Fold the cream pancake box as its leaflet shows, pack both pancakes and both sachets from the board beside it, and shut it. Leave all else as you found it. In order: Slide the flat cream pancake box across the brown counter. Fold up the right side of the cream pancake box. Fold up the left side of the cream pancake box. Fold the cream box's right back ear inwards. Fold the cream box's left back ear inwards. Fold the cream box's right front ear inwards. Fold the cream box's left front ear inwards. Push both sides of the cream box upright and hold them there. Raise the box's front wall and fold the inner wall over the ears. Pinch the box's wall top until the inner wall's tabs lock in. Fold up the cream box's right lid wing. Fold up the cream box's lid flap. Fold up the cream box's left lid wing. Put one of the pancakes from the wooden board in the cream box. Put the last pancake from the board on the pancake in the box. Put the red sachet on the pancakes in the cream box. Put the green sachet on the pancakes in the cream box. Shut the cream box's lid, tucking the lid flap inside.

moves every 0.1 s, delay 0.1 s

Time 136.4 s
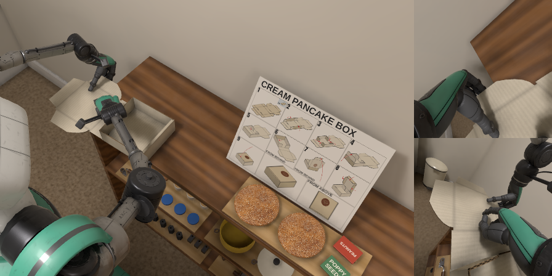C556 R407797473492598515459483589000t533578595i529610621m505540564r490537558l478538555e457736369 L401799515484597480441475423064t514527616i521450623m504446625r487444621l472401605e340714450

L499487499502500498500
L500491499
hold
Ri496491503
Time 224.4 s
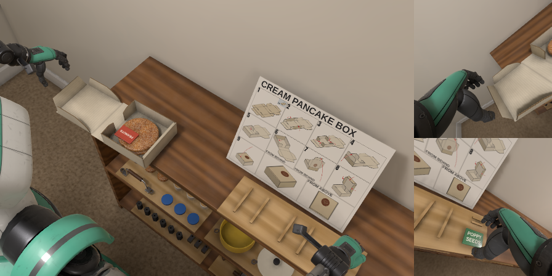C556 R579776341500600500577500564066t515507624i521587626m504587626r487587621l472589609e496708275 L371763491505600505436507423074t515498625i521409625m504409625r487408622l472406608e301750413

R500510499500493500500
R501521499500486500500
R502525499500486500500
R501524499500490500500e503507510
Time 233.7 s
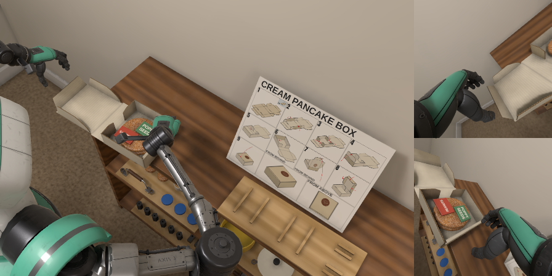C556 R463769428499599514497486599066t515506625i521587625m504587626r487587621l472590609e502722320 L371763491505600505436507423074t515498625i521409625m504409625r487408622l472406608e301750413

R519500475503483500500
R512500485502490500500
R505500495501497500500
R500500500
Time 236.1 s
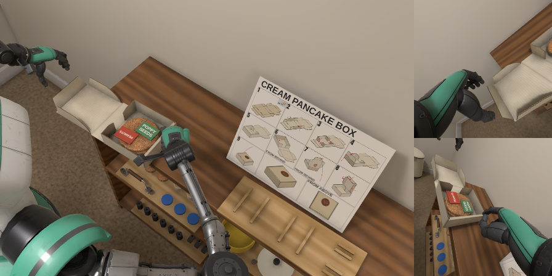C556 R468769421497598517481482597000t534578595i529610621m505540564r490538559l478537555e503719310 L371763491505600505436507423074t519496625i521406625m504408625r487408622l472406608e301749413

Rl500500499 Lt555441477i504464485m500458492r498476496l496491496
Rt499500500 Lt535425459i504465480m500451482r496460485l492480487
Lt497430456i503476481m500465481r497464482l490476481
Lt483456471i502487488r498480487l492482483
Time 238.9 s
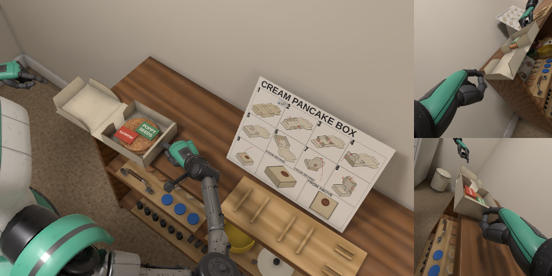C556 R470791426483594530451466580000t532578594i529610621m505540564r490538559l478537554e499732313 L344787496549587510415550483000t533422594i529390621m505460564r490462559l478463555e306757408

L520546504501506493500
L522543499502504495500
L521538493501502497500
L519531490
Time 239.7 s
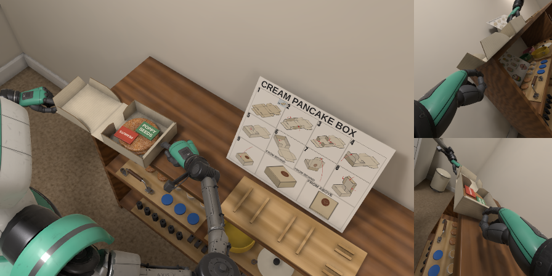C556 R470791426483594529451466580000t532578594i529610621m505540564r490538559l478537554e499732313 L358813492557582508419558489000t533422594i529390621m505460564r490462559l478463555e318762412

L506483495
L504473497
L504469498
L504469498
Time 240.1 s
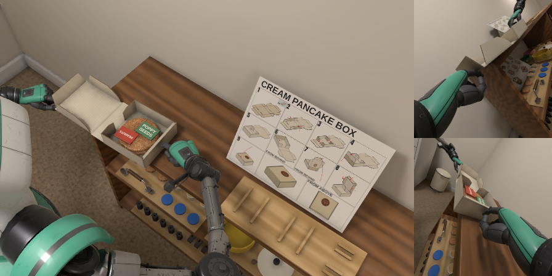C556 R470791426483594529451466580000t532578594i529610621m505540564r490538559l478537554e499732313 L361803490557582508419557489000t533422594i529390622m505460564r490462559l478463555e316763407

L508467497500501500500
L512466495500502501500
L514465494500503501500
L515465493500503500500e492497499
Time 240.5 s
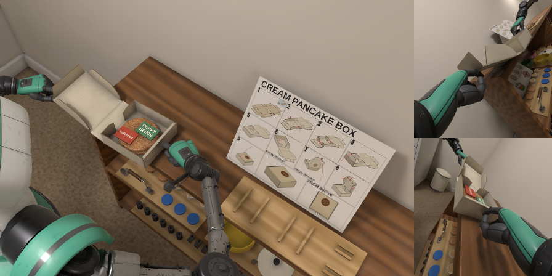C556 R470791426483594529451466580000t532578594i529610621m505540564r490538559l478537554e499732313 L365789488556583506418556491000t533422594i529390622m505460564r490462559l478463555e313763404

Re501497501 L519466491500503501500
L523467489499504503500
L526467488499504504500
L526469488500504504500i501499499
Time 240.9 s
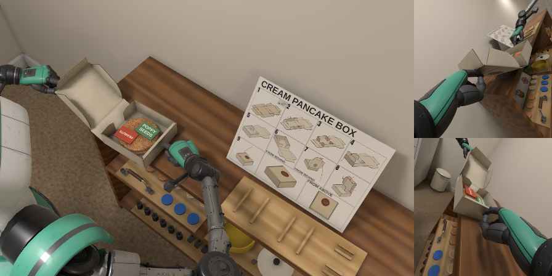C556 R470791426483594529451466580000t532578594i529610621m505540564r490538559l478537554e499731313 L375775484552585503415553495000t533422594i529390622m505460564r490462559l478463555e310761405

L525476488500503504500
L524483488500503503500
L523488488500503503500
L524489488500503503500
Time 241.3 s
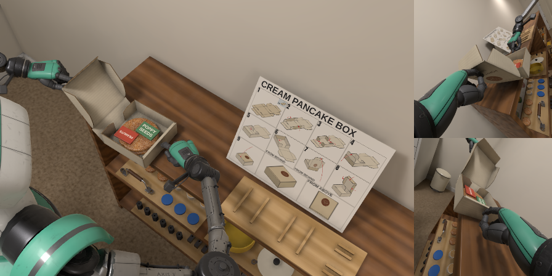C556 R470791426483594529451466580000t532578594i529610621m505540564r490538559l478537554e499731313 L385767478548588501412548499000t533422594i529391621m505460564r490462559l478463555e310760408

L530492486500503504500
L536496483500504505500
L536500482500505505500
L534503482500505505500
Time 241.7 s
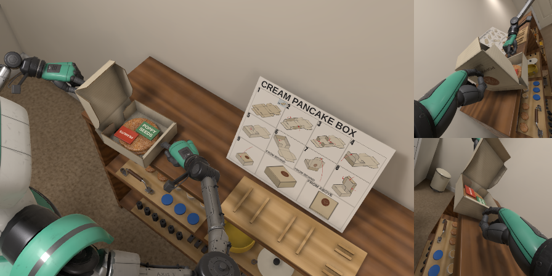C556 R470791426483594529451466580000t532578594i529610621m505540564r490538559l478537554e499731313 L398766471541591498409541504000t533422594i529390621m505460564r490462559l478463555e313759412

L531505482500504505500
L529505483501504505500
L527505484501503505500i499500500
L525506485501502505500
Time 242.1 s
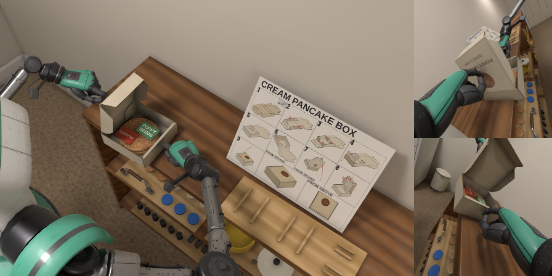C556 R470791426483594529451466580000t532578594i529610621m505540564r490538559l478537554e499731313 L411768464533594497406534510000t533422594i529391621m505460564r490462559l478463555e317759415

L521509486
L517512489500500501500i500499500
L513513491i501499500
L510512493
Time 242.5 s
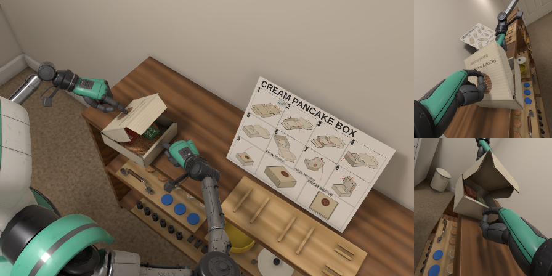C556 R470791426483594529451466580000t532578594i529610621m505540564r490538559l478537554e499731313 L418773459531595497405531510000t533422594i528391622m505460564r490462559l478463555e321761415

Ri500500501 L507510495i502498500
L505508496
L503505498
Ri500501499
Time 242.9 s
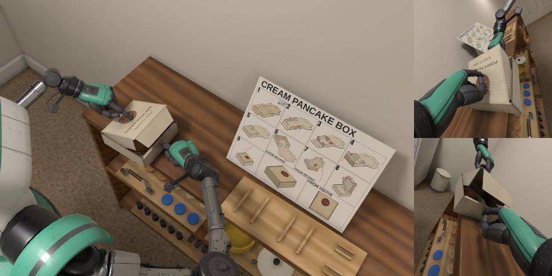C556 R470791426483594530451466580000t532578594i529609622m505540564r490538559l478537554e499731313 L420776457531595497406531510000t533422594i529389622m505460564r490462559l478463555e322762414

hold
hold
Li500500499
hold
L499499499
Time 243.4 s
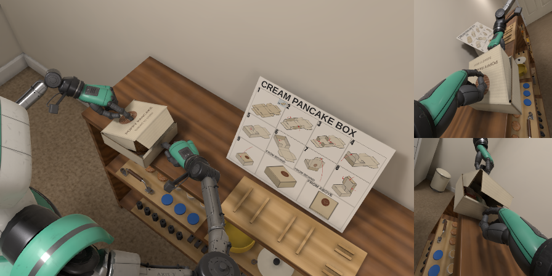C556 R470791426483594529451466580000t532578594i529610621m505540564r490538559l478537554e499731313 L420776457531595497406531510000t533422594i529389621m505460564r490462559l478463555e322762414

L499498499
hold
Ri501501500
L500500500
Li500501501
hold
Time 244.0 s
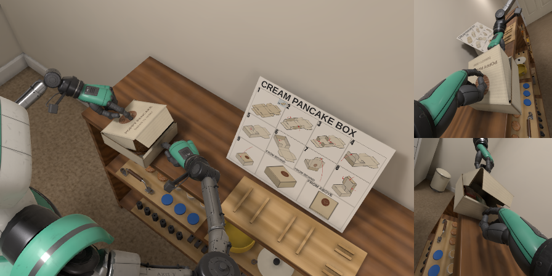C556 R470791426483594530452466580000t532578594i529609622m505540564r490538559l478537554e499731313 L420776457531595497406531510000t533422594i529389621m505460564r490462559l478463555e321762414

hold
hold
Li500501500
hold
Ri500502499 Li500502501
Li500502501
hold
hold
Ri501502499
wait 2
R506489495
R511478491
R507467496498497499500i500499500
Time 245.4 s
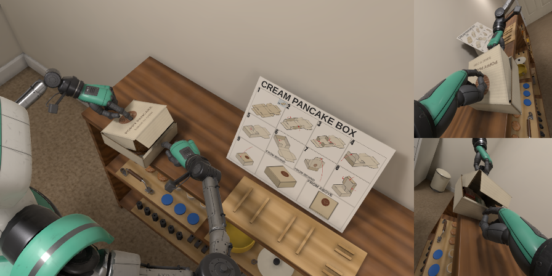C556 R472787424483594530451466580000t532578594i529611621m505540564r490538559l478537554e500729311 L420776457531595497406531510000t533422594i529390621m505460564r490462559l478463555e321762414

R498461504495494498500
R494463510494492497500i499499501e505481518 L500501500500501500500
R492473511495493497500 L501502500
R491492509i500501500 L502503500
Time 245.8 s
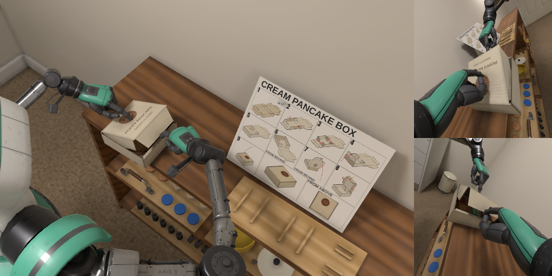C556 R471773426484596521442473577000t532578594i528609622m505540564r490538559l478537554e502722316 L420776457531595496406532511000t533422594i529390622m505460564r490462559l478463555e322762414

R491509507 Li500502500
R491515505500499500500 L501502499
R491512505 Li500499500
R491509505i501501499 L500502499
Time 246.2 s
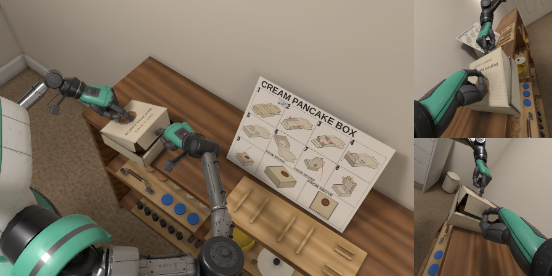C556 R467777429484597521441474577000t532578594i528609622m505540564r490538559l478537554e501724320 L421777456531595496406531511000t533422594i529392622m505460564r490462559l478463555e322762414

R492507505 L500502499
R495508503i501502499 L501503499
R499508501 L502505499i500500499
R502506499 L503506499i500499499
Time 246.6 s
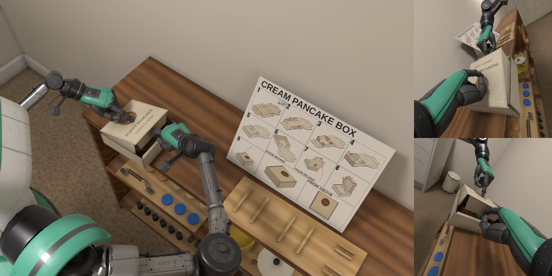C556 R465781430484597520441474577000t532578594i529609621m505540564r490538559l478537554e500726322 L421779456531595496406531511000t533422594i529390622m505460564r490462559l478463555e322763413

R503504498 L502506498
R505502497 L502506498i500501500
R505501496 L501506499i500501501
L501504500
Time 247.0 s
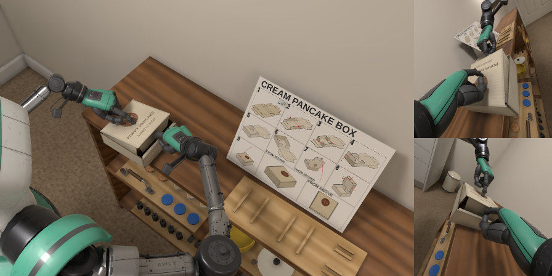C556 R467782429484597521441474577000t532578594i529608622m505540564r490538559l478537554e500726321 L422781456531595496406532511000t533422594i529389620m505460564r490462559l478463555e322763412

R501500499 L500502500
Ri500503499 L500501500i499502501
hold
hold
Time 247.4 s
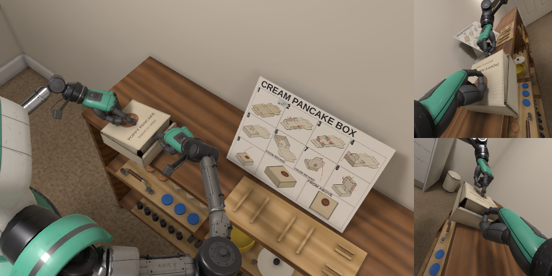C556 R467782429484597521441474577000t532578594i529609622m505540564r490538559l478537554e500726320 L422781456531595496406532511000t533422594i529389621m505460564r490462559l478463555e322763412

Ri500504499 Li500502501
hold
Li500502500
Li500501500
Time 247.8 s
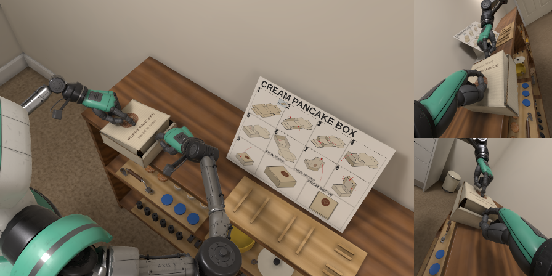C556 R467782429484597520441474577000t532578594i528610622m505540564r490538559l478537554e500726320 L422781456532595496406532511000t533422594i529390622m505460564r490462559l478463555e322763412

Li500501500
hold
Ri501503499
hold
hold
Ri501504498
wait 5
R504494497 L500503500
R507488495499501499500 L499506500500501501500
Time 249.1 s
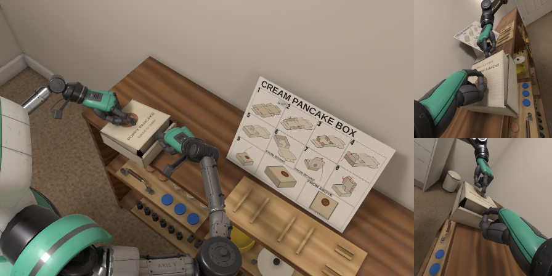C556 R467782429484597520441474577000t532578594i529610621m505540564r490538559l478537554e501726320 L422781456531595496406532511000t533422594i529390621m505460564r490462559l478463555e322763412

R503485498497501498500 L500507500
R495485503496500497500i500498501e503486508 L500505500
R489491507496500497500i499497501e501488513 L500504500
R486497509497500498500 L500504500
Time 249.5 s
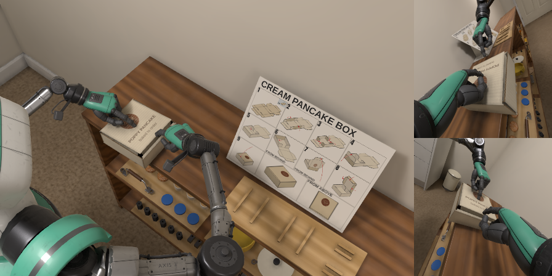C556 R468776428487598517441479578000t532578594i529612620m505540564r490538559l478537554e502721322 L422784455531595496406531512000t533422594i529389621m505460564r490462559l478463555e323764412

R487505509498500499500 L500503500i500502501
R489510507499500499500 L500503500
R494514504
R498516502 Li500503501
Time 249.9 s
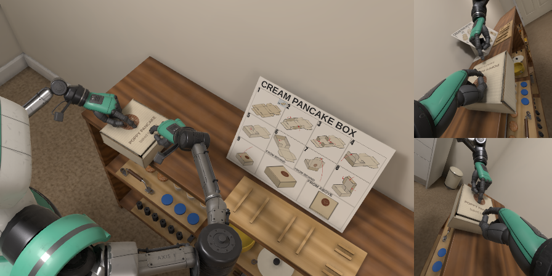C556 R463779432489598514441482579000t532578594i529610621m505540564r490538559l478537554e500722327 L422785456531595496406531512000t533422594i529389621m505460564r490462559l478463555e323764412

R500515500 L500501500
R500511500
R500506500 L500501500i500503501
R500502500i500499501
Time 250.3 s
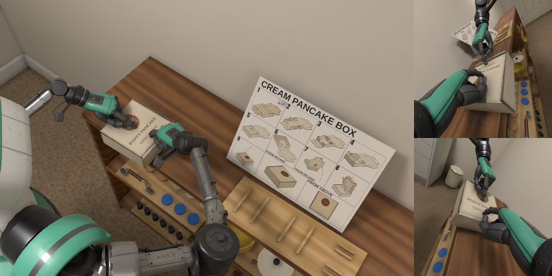C556 R463784432489598514441482579000t532578594i529611621m505540564r490538559l478537554e500725327 L422786456531595496406531512000t533422594i529391621m505460564r490462559l478463555e323764412

Li500501501
Ri500498501
R499500500
R499495500i500498501 Li499500500
R499488499499500499500i500498501
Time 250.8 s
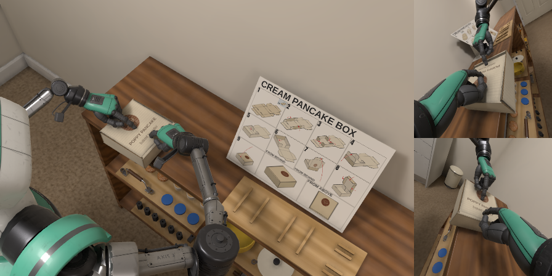C556 R462784432489598515441482579000t532578594i528610621m505540564r490538559l478537554e500725327 L422786456531595496406531512000t533422594i529391622m505460564r490462559l478463555e323764411

R494481496499502499500 Li499499500
R487480492499506499500i500500499e506483494 Li500499499
R477487485498511499500i500501499 Li500500499
R466494478497515499500
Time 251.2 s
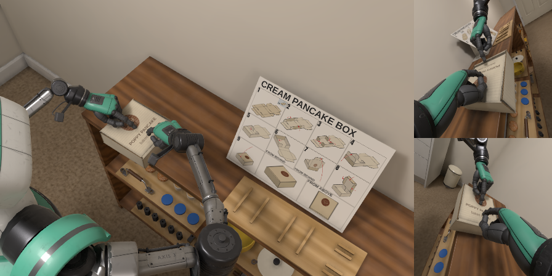C556 R459777430491599514446484582000t532578594i529609622m505540564r490538559l478537554e502719324 L422786456531595496406531512000t533422594i529390621m505460564r490462559l478463555e323764411

R461498475497517499500
R461498475497518499500
R461498476498518499500
R462499477498518499500
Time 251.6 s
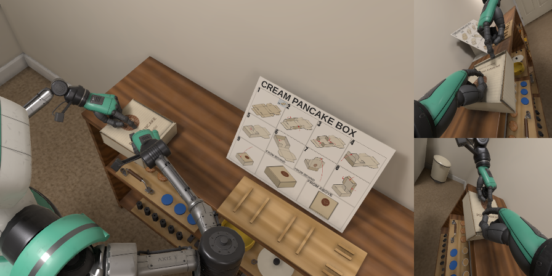C556 R442776419496599511468488594000t532578594i529610621m505540564r490538559l478537554e502721323 L422786456531595496406531512000t533422594i529390621m505460564r490462559l478463555e323764412

R467506480498516499500
R473514484498513500500
R484525491499508500500
R496531500e494514503
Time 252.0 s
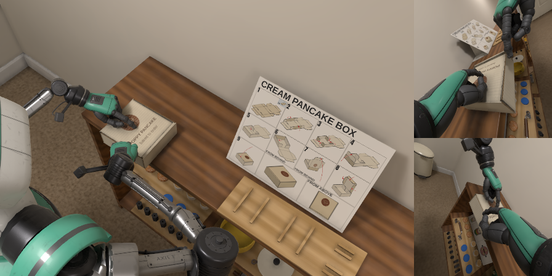C556 R429780411498600509488491599000t532578594i529610621m505540564r490538559l478537554e498730326 L422786456531595496406531512000t533422594i529390621m505460564r490462559l478463555e323764412

R505526508
R509515512
R508507510 L501500502
R506502508 L503500505
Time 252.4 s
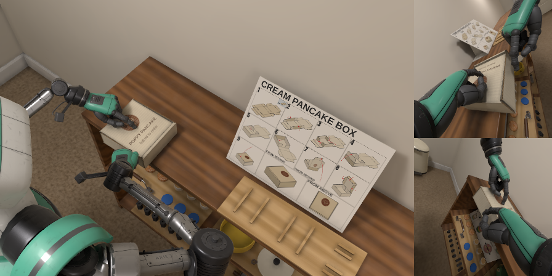C556 R431789414499600509490491599000t532578594i529610621m505540564r490538559l478537554e497732327 L422786456531595496406531512000t533422594i529390621m505460564r490462559l478463555e323764412

R507499511 L507500509
R510499515 L510499513i500501501
R513499517 L511499517
R513499519 L512500518
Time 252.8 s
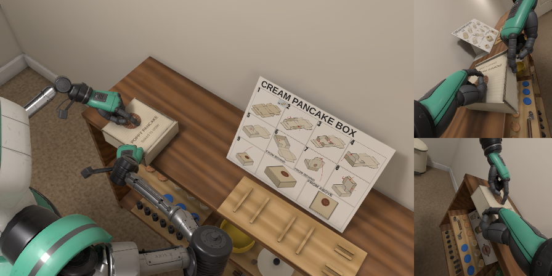C556 R435789419499600509489491599000t532578594i529609621m505540564r490538559l478537554e497731329 L425786460531595496406531512000t533422594i529390621m505460564r490462559l478463555e328763416

R512500518 L512500516
R511500516 L510499514
R509499512i500502500 L507500511
R505499507 L505500507
